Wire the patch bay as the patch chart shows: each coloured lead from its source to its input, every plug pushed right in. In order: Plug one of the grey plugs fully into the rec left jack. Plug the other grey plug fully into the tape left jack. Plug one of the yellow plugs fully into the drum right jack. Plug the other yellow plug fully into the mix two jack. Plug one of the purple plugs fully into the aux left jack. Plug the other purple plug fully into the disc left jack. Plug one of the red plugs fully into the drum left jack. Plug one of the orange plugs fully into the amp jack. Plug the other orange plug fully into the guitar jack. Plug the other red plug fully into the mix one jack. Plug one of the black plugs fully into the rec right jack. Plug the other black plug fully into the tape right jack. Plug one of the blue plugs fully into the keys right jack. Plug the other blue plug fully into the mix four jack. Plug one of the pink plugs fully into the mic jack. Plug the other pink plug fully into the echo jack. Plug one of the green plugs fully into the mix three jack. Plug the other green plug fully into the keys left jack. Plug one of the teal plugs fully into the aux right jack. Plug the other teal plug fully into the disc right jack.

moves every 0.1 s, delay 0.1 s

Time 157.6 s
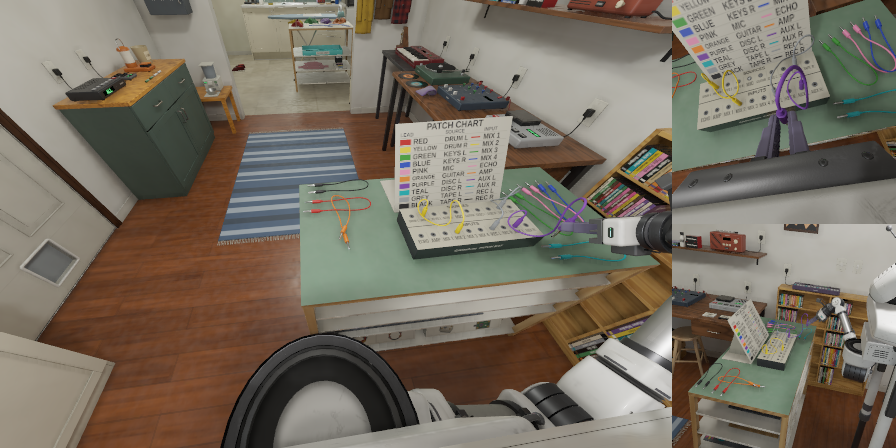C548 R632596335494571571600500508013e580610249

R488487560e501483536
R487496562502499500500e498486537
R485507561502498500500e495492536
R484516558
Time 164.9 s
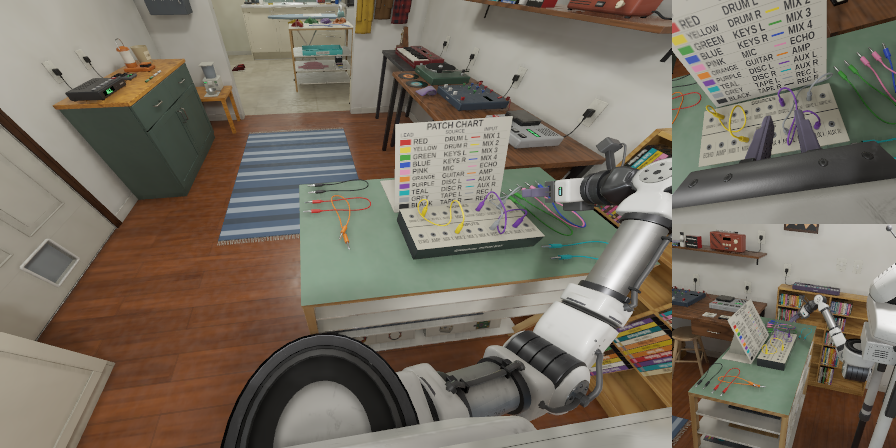C548 R628596361491569572599501512030e580604266

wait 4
R500501500
hold
hold
hold
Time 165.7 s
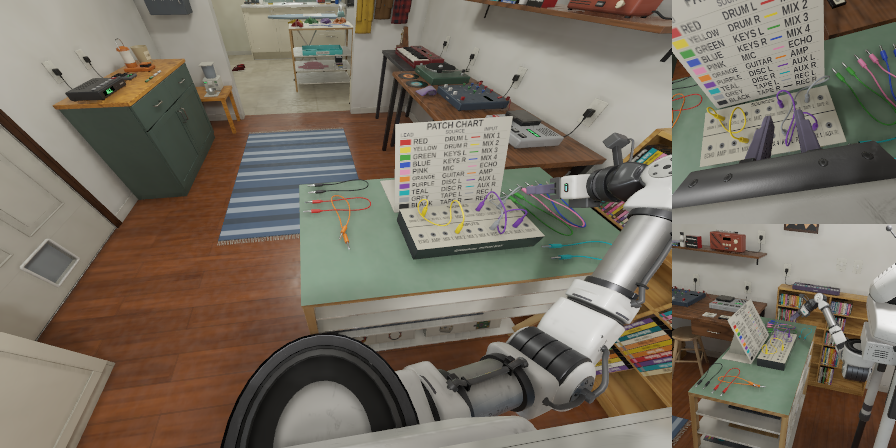C548 R629595361491569572599501511030e580604266

B496502500
B486508501
B474515501
B468519502
B472517502
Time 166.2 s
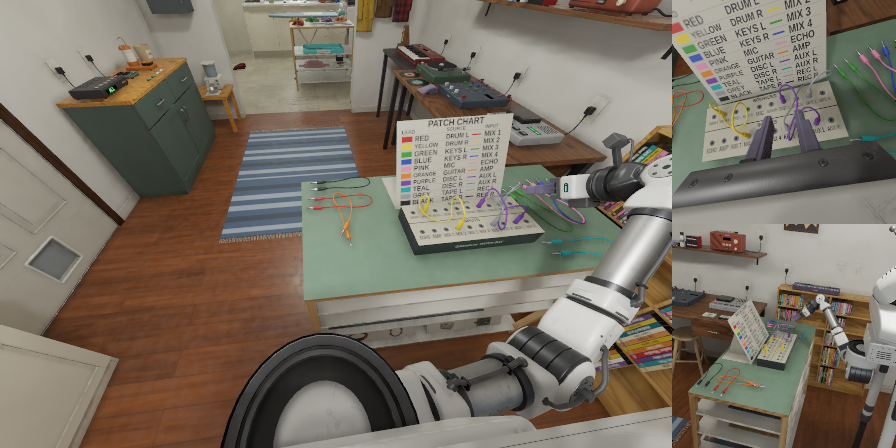C549 R628596361491569572599501511030e580603266

B485509501
hold
hold
hold
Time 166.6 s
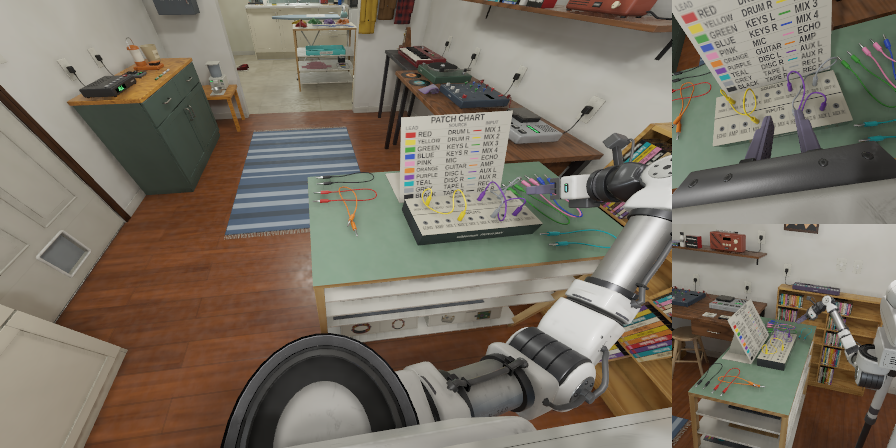C548 R628595361491569572599501511030e580604266

hold
R500500499
hold
hold
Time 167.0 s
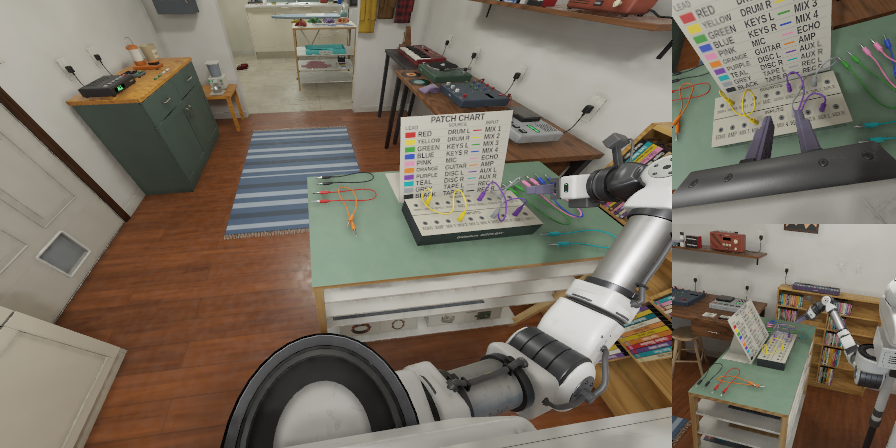C548 R628595361491569572599501511030e580604266

hold
R495499495498504500500
R488498490496509500500
R473497489492515499500
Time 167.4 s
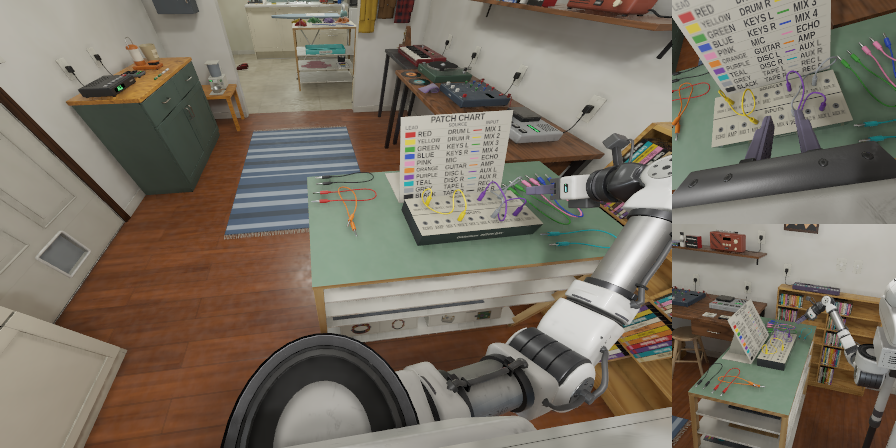C548 R627595360494570571600501507030e580606264

R458496493489520500500
R445498502487524501500
R439499510485525503500e501489514
R436500516484524505500e508466515
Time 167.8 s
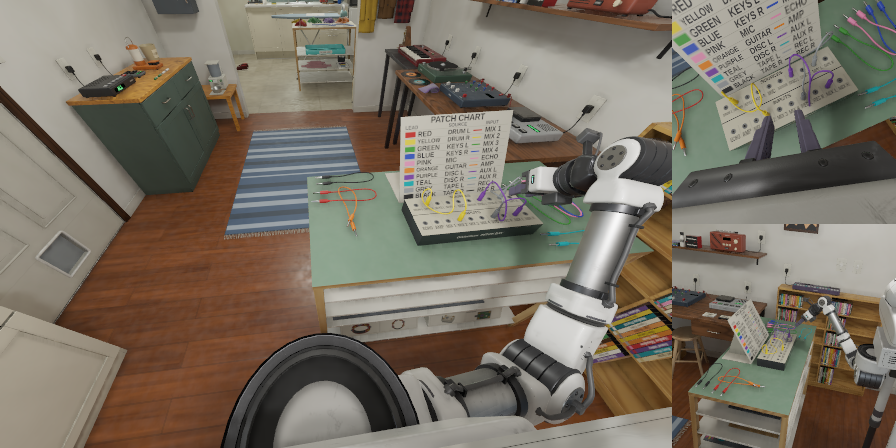C548 R608594359513580558597501477030e579608265

R436499518484524506500e510448519
R436501520484523507500e506439526
R437502521484522509500e499436533
R438503521485522511500
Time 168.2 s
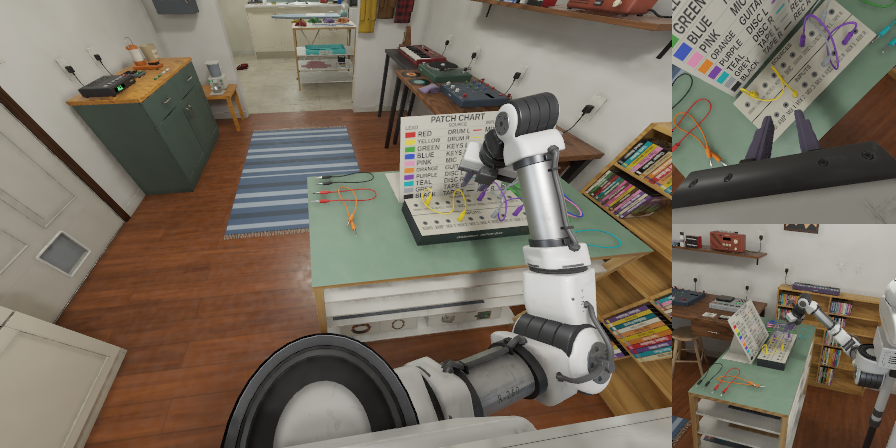C548 R585593366521591536586500449030e581591272

R438503522485522513500
R437507524485521514500
R438509524486520515500
R440512524488520517500
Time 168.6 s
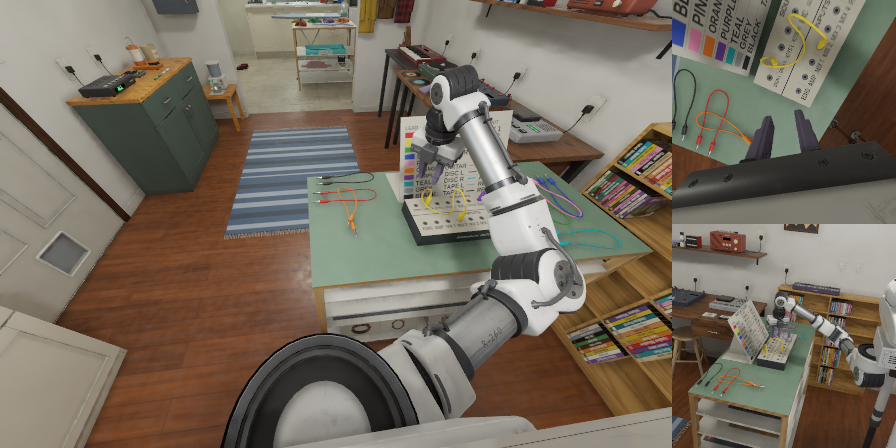C548 R559596375511599509566500425030e573579293

R442515525489520518500
R443521526490519520500
R444525527491518521500
R448530527492517522500e487489513
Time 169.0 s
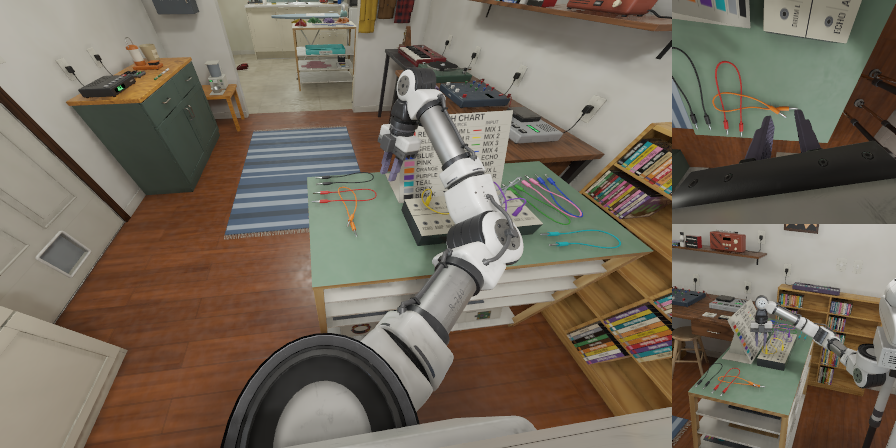C548 R531604388480598491538499408030e557583313

R451535528494516523500
R459537527495517524500e494494506
R459544527496515525500e490520508
R468545526498514523500
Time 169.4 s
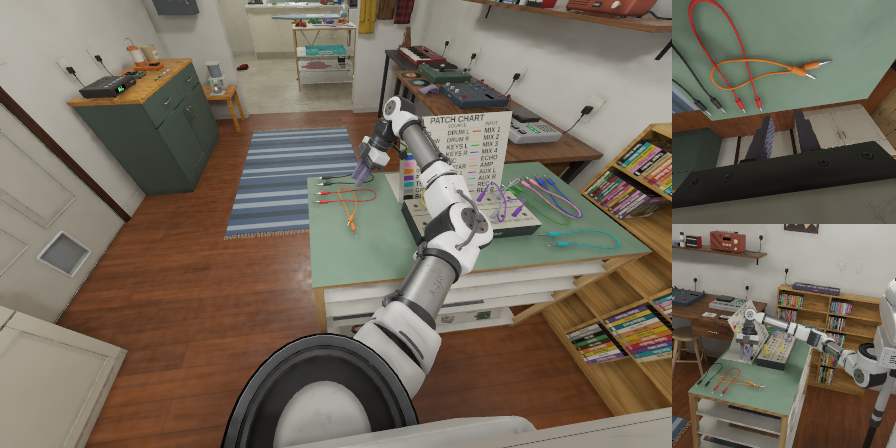C548 R511618399448585491516499401030e553582317

R472546522499511522500
R482536516500508516500
R491525510501505509500
R496512504501503504500
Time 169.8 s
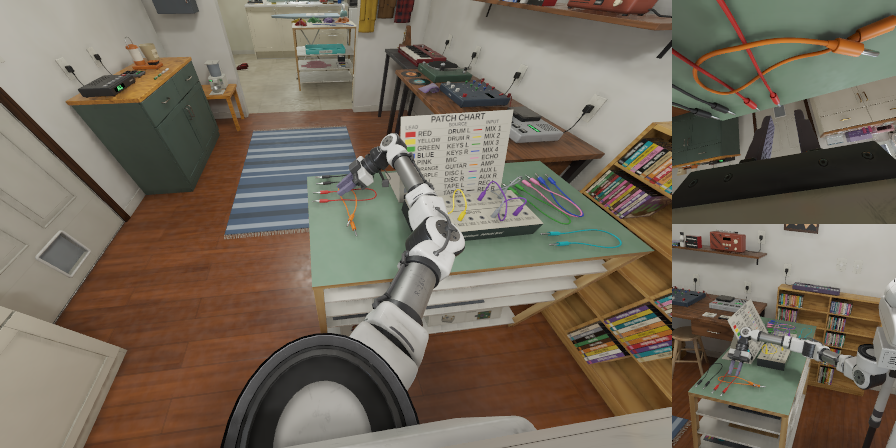C548 R501634407427568497503499400030e548595318

hold
hold
hold
hold
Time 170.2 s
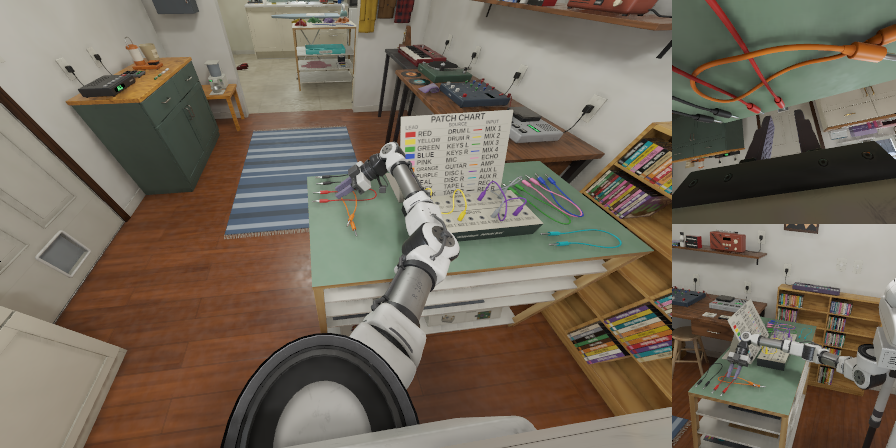C548 R500637408425566500500499400030e547598318

R496503501500499500500
R492505502
R485510503500498500500
R481513504
R479516504501498500500
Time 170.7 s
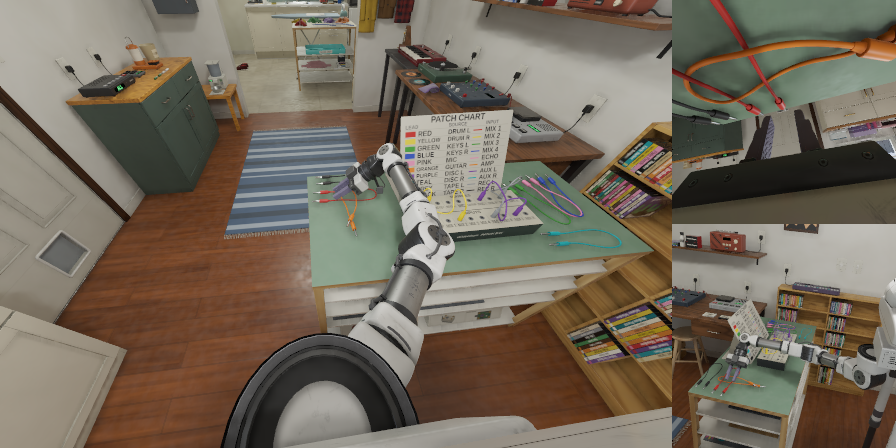C548 R497639409425566499501499400030e545599320

R482516503
R486515501
R491512500
R496507500
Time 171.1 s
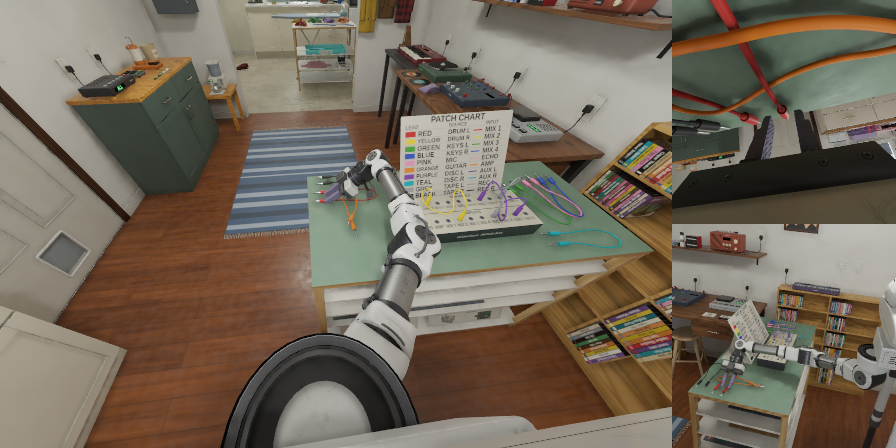C548 R489646410425566498503500400030e540603322

R498504500
Re501496501
hold
hold
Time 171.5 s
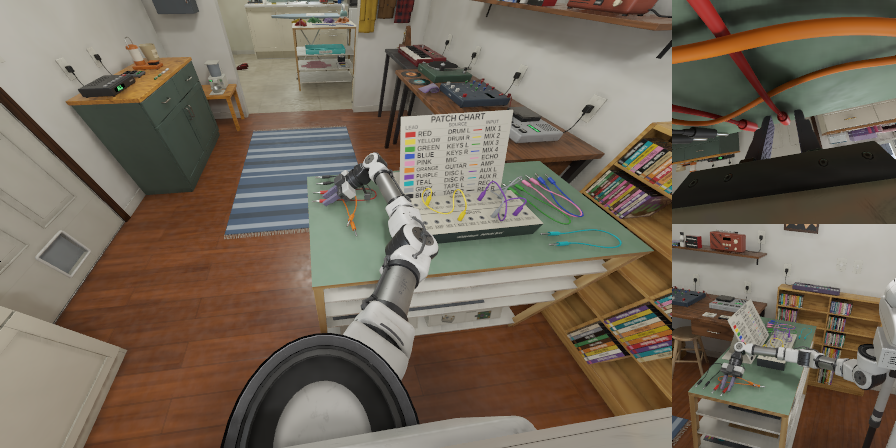C548 R488648410425566498503500400030e540603322

R500500500500500500470
hold
hold
hold
hold
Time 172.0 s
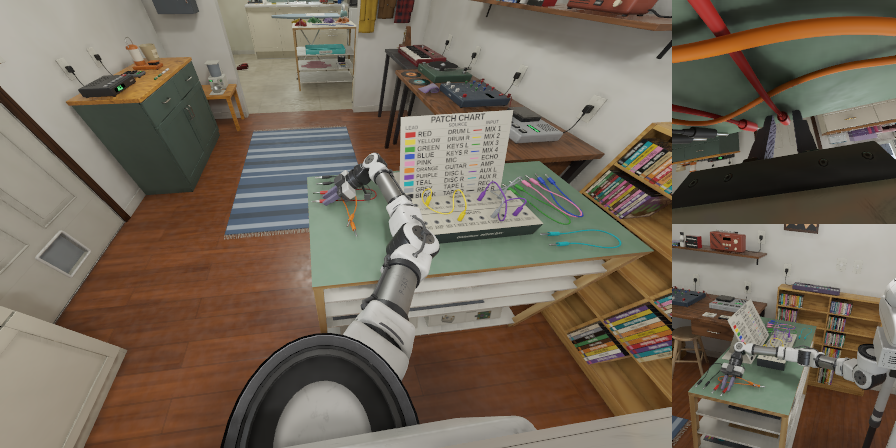C548 R488648410425566498503500400017e540602322

hold
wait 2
R500495500
R501489498500499499500
R505483489500496496500
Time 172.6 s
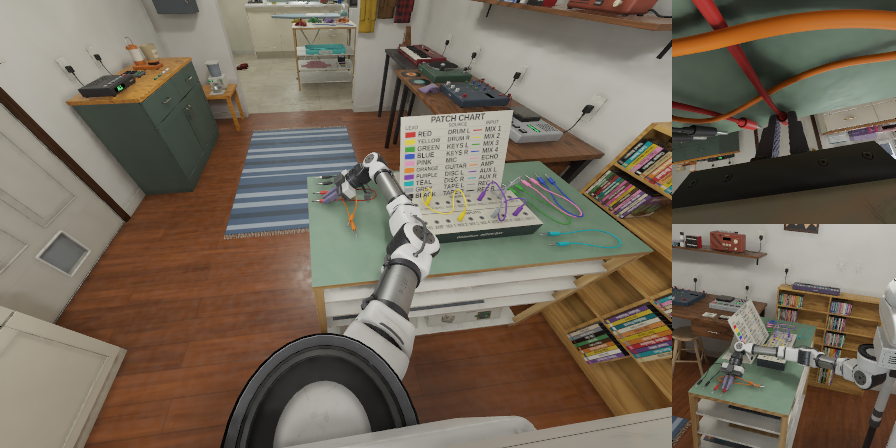C548 R488647410425566498503500400013e540602322

R510479478500492492500
R516478464502486487500
R520479453503482483500
R524479448504480480500e534471478
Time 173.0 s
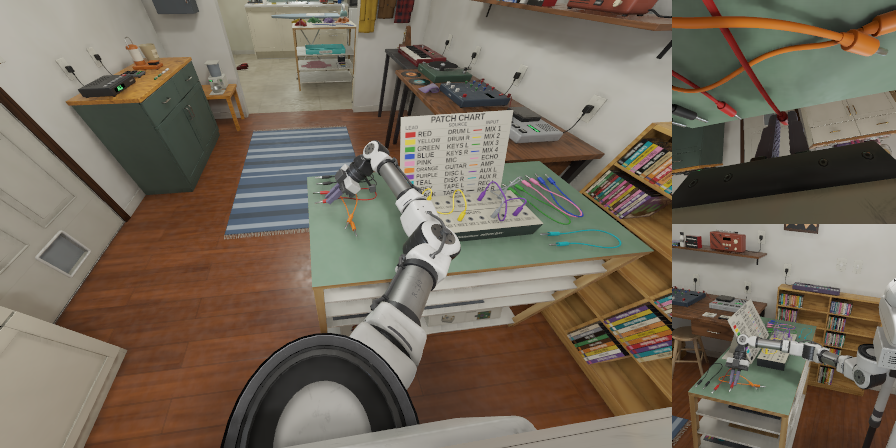C548 R493638399436576489518501402013e547597318

R527478448506479480500
R530473453507478480500
R533468461508478481500
R536462468510478481500e521459477
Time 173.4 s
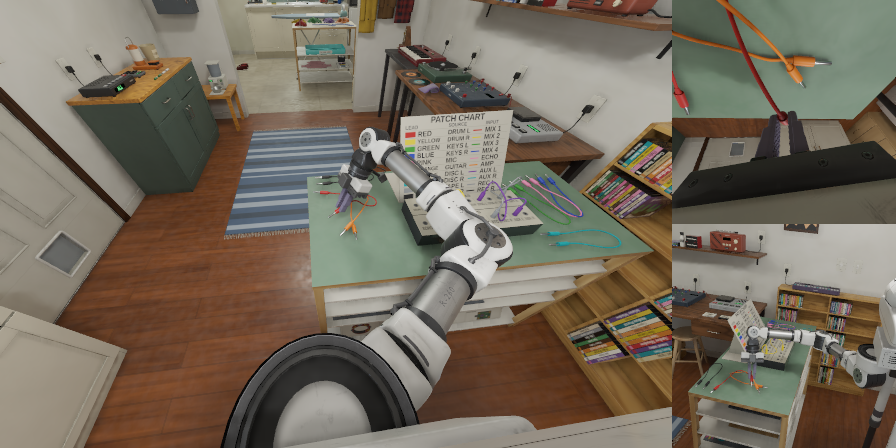C548 R504628378465592483546501411013e561585309

R538458473512478483500e520458474
R537455477513479484500
R533453483514479485500e515462471
R525449491516479486500e508451472
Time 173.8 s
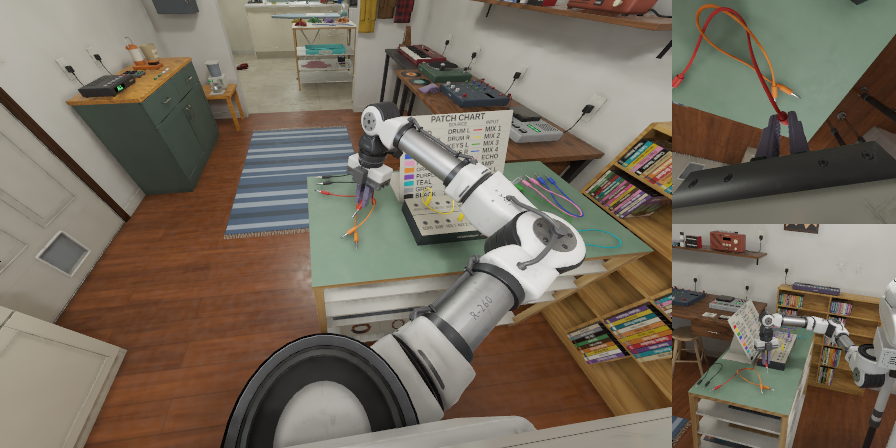C548 R521607367496600497574501433013e571565295

R517444499517479487500e504452473
R512441506518479489500e501464478
R508440511518479490500e501475481
R505439513519479492500e502487486
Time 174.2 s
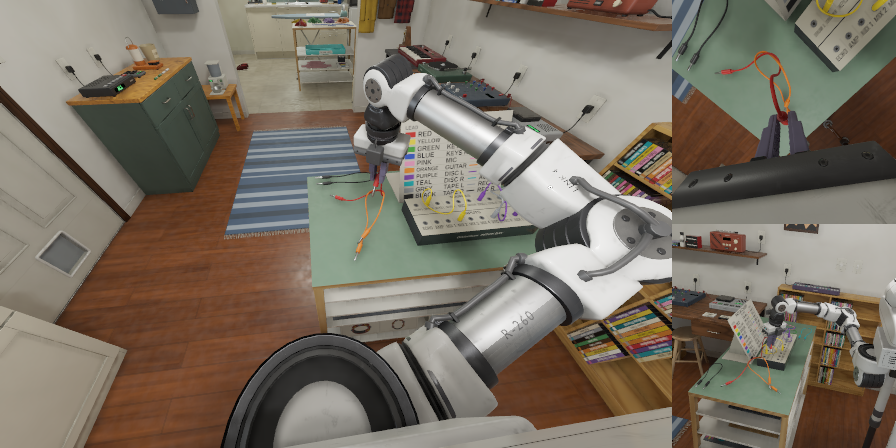C548 R526586368509598520590501456013e572551287

R502439514520479493500e504496489
R499440516521479495500e504499491
R495441517521479497500e503499492
R494443517520480499500e503502495
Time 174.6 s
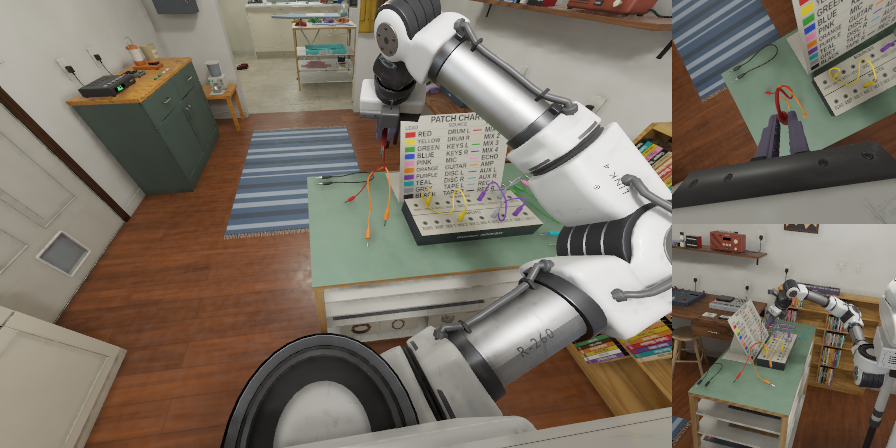C548 R526560374507586550599500485013e573547282

R494447516519482500500e503505498
R495459513515486500500e502506501
R496474509510490501500e501505501
R498487505506495501500e501504501
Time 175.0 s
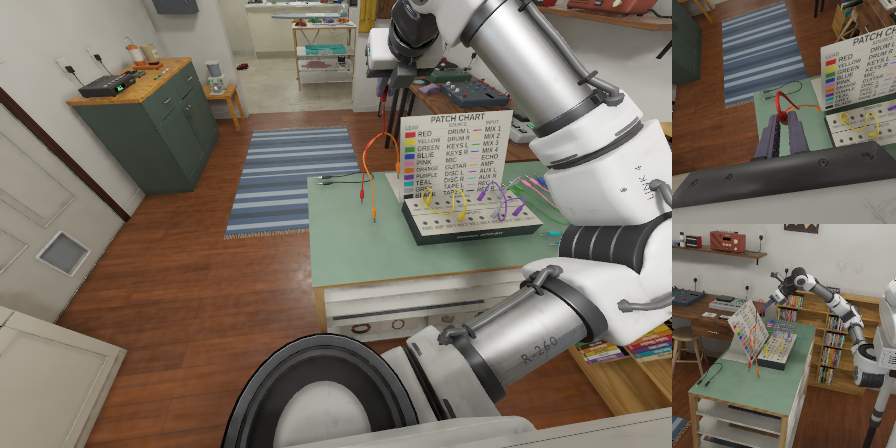C548 R524541380494572569600500509013e574549281

hold
hold
hold
hold
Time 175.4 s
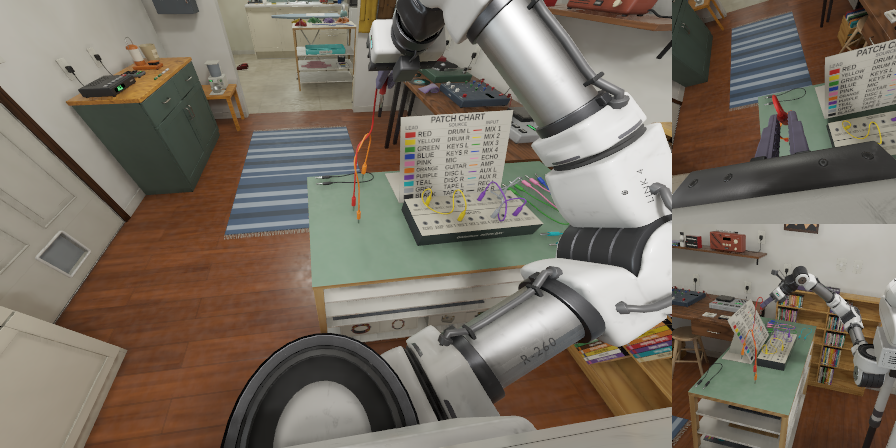C548 R524539380491569571599500512013e575550281

hold
hold
hold
hold
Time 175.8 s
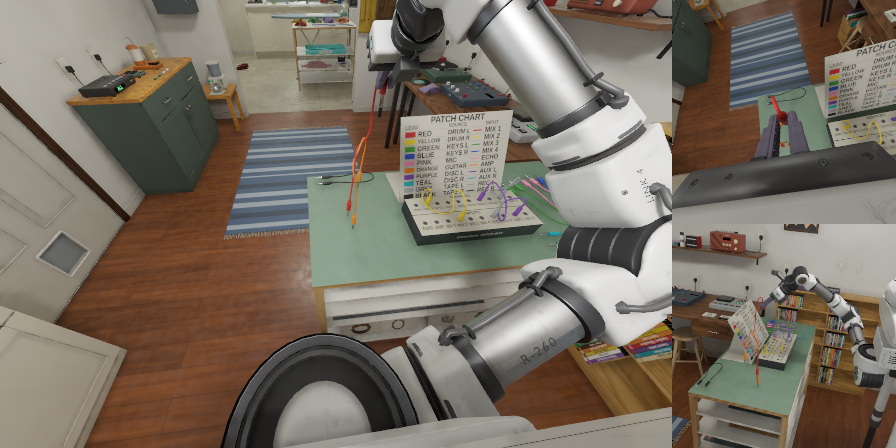C548 R524539380491570571599500512013e575550281

hold
hold
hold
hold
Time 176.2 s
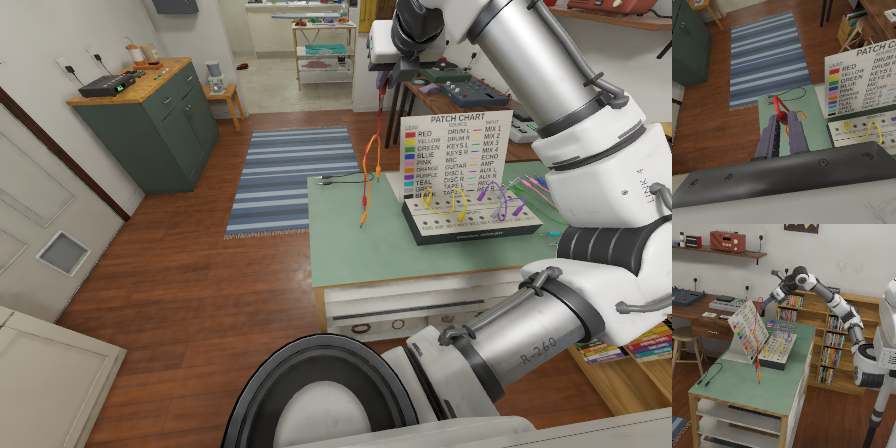C548 R524539380491570571599500512013e575550281

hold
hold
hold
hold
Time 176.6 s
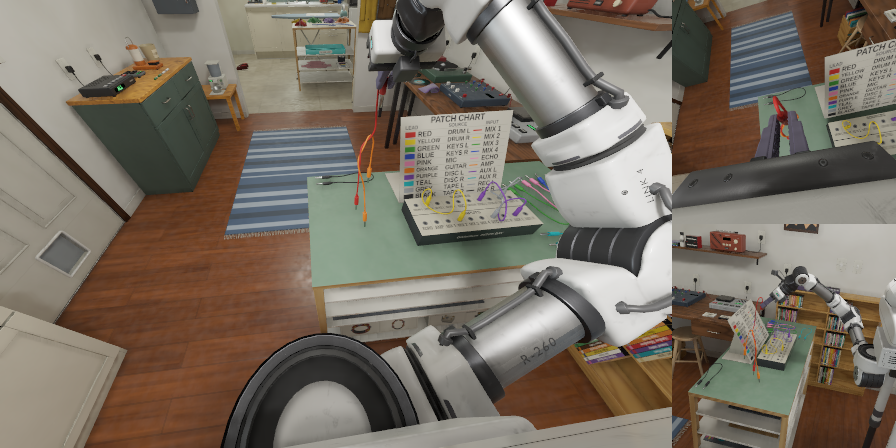C548 R524539380491570571599500512013e574550281

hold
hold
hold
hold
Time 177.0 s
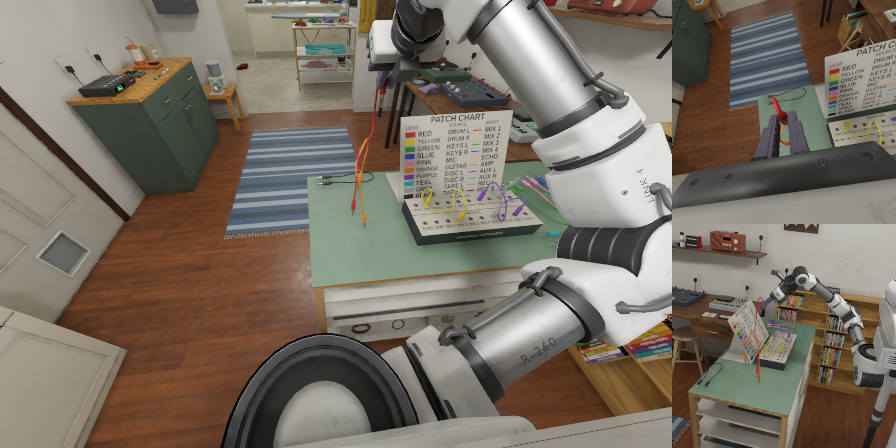C548 R524539380491570571599500512013e575550281

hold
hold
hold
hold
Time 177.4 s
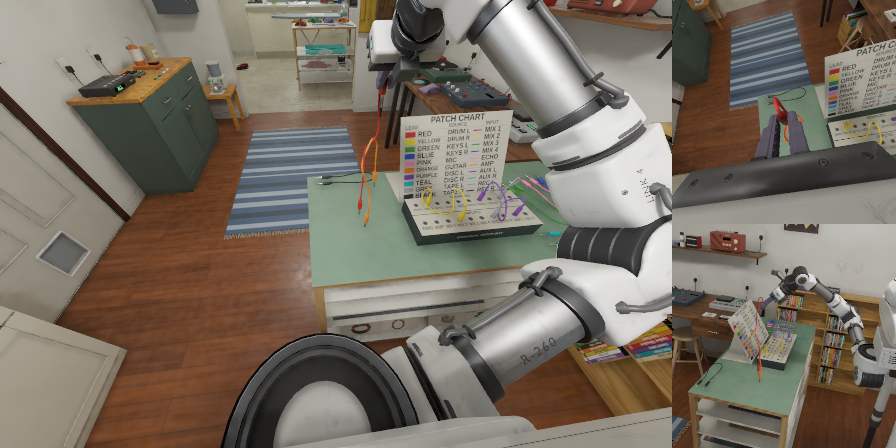C548 R524539380491570571599500512013e575550281

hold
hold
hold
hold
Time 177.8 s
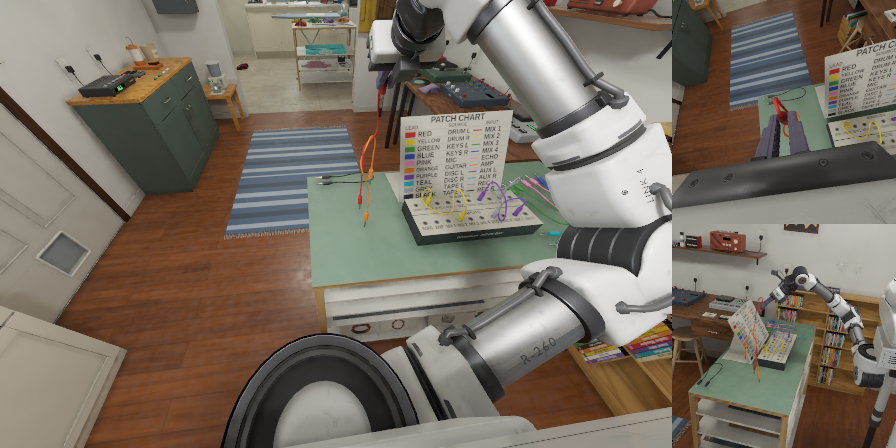C548 R524539380491570571599500512013e575550281

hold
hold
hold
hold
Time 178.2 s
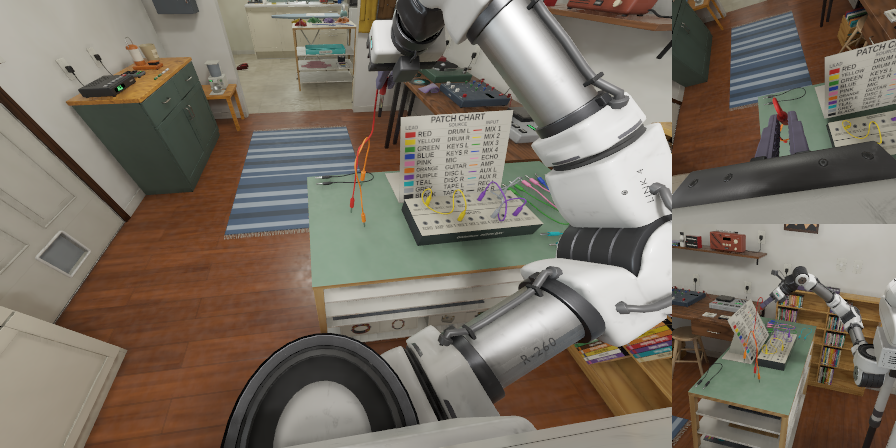C548 R524539380491570571599500512013e575550281

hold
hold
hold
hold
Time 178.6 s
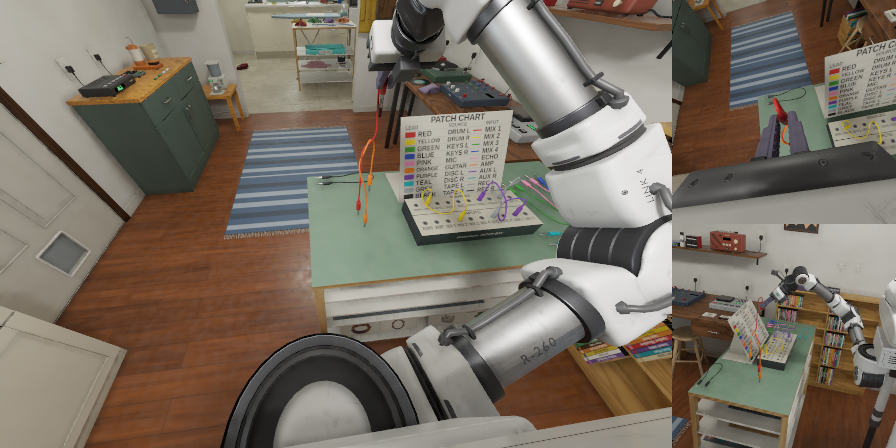C548 R524539380491570571599500512013e575550281

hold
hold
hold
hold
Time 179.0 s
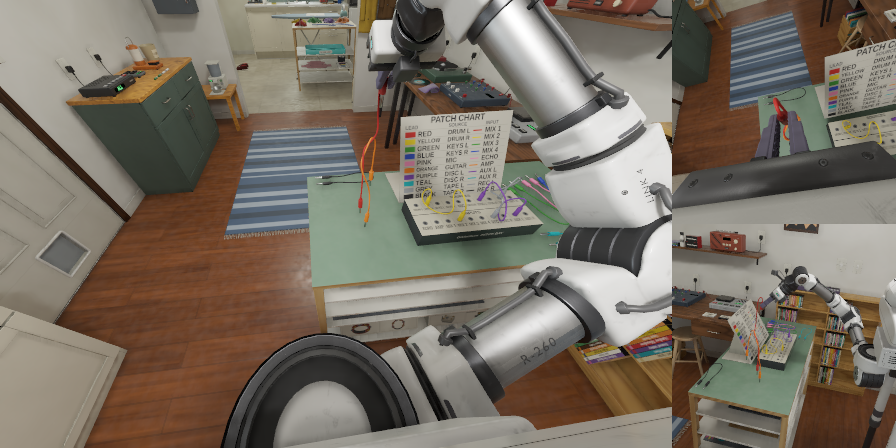C548 R524539380491570571599500512013e575550281

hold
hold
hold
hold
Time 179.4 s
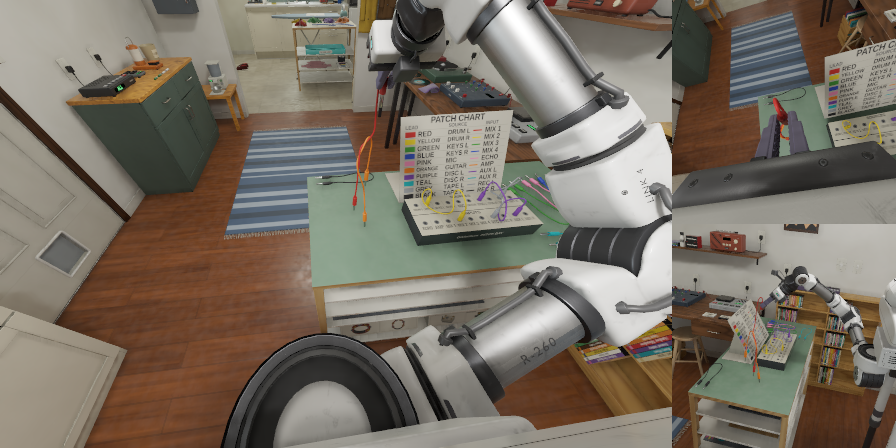C548 R524539380491570571599500512013e575550281

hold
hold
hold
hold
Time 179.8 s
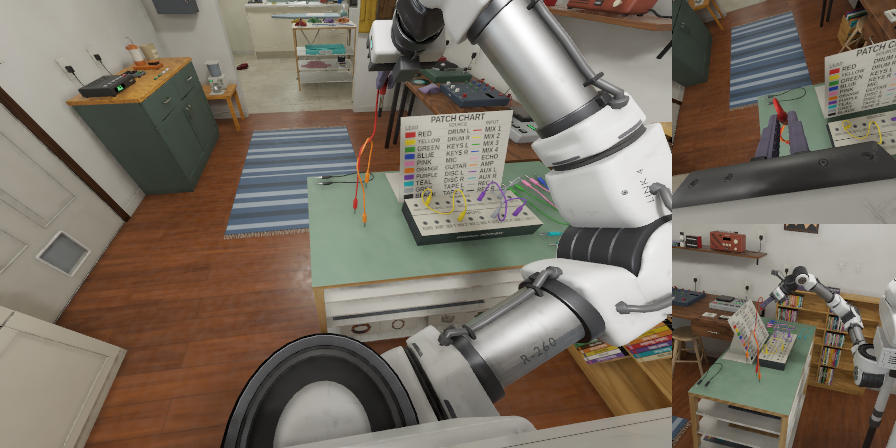C548 R524539380491570571599500512013e575550281

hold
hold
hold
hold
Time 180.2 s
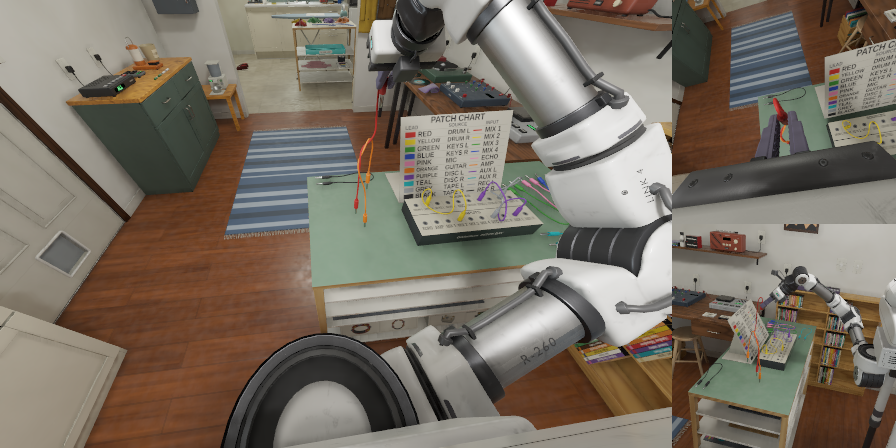C548 R524539380491570571599500512013e575550281

R498500495
R494501488
R490501478499500500500
R487502471
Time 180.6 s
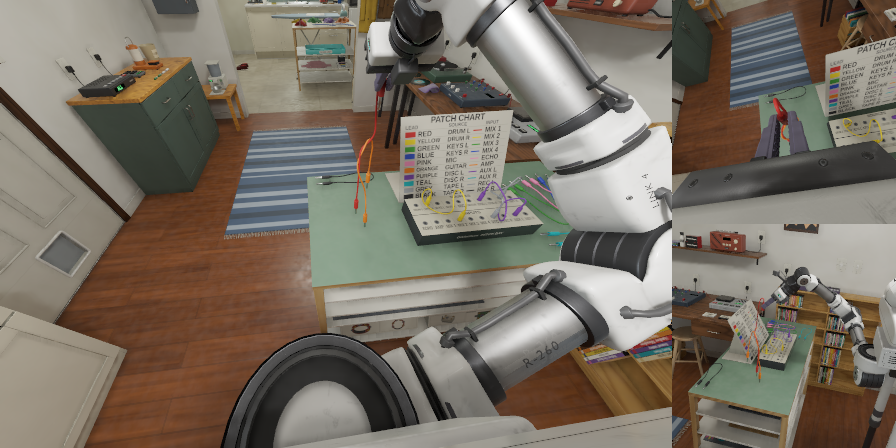C548 R522539376492570571599500512013e575550279

R484503466e505497484
R483504464499500500500e505497483
R483503464e503496485
R484504467499500500500
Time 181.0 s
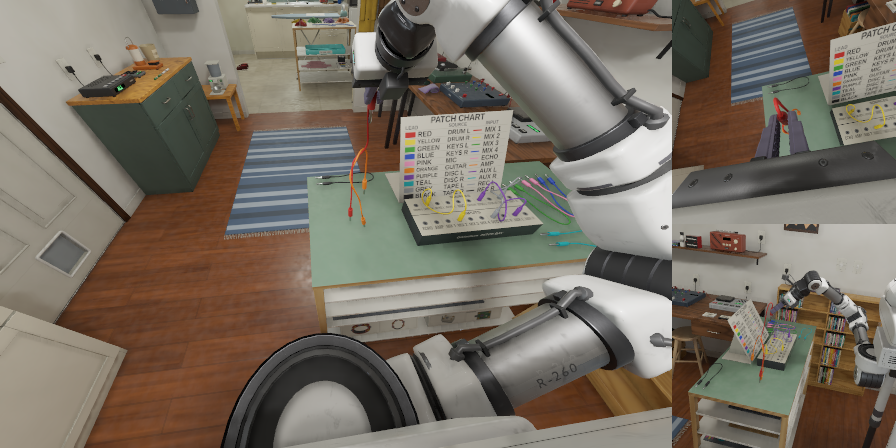C548 R515540361492570571599500512013e577549272

R487509477
R490514489499500500500
R494521506
R498525519499499500500
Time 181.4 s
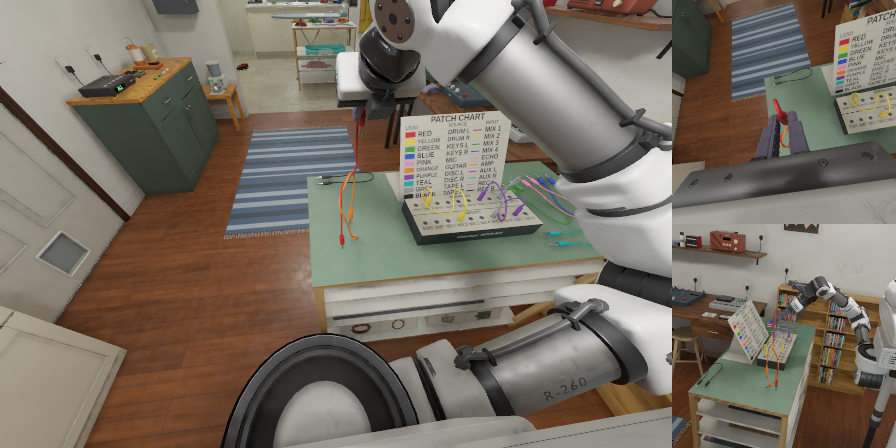C548 R510544355492571570599500511013e578550270

R502529525e499510510
R505529527499500500500
R509529527
R513530528
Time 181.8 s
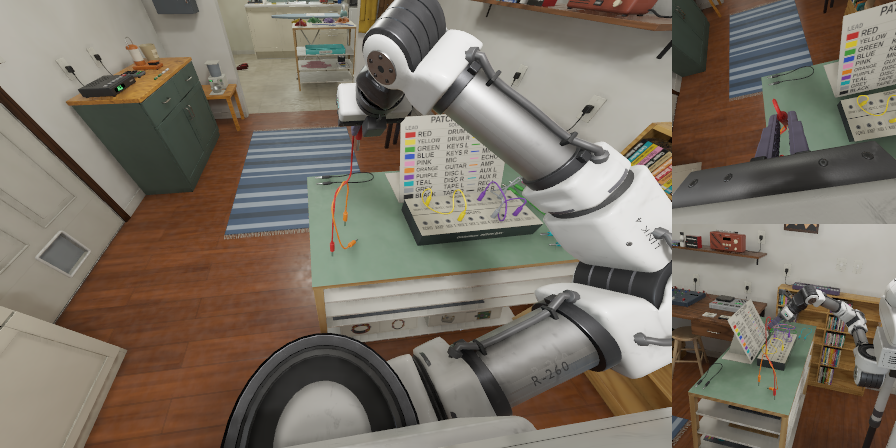C548 R512557366492572569599500512013e579554274

R518531528499500500500
R521532527e503521503
R523532526e503519500
R525533524
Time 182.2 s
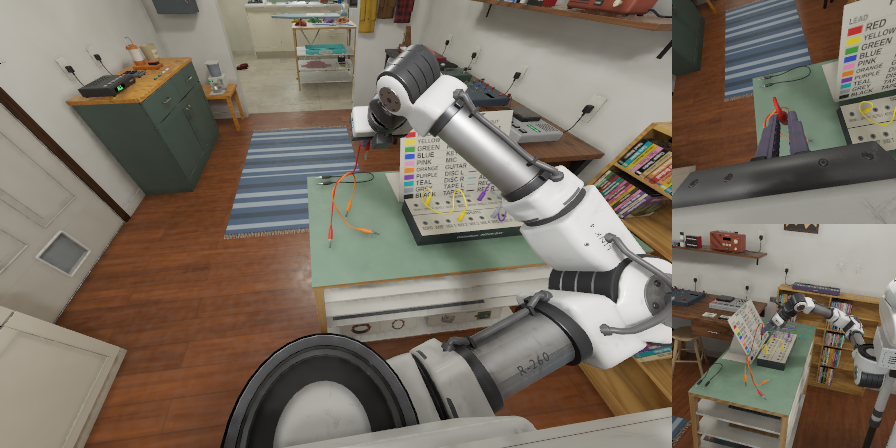C548 R521572379492573568599500512013e580565277

R528534522499500500500
R530536520
R531536519e503523495
R532536518499501500500e502519495
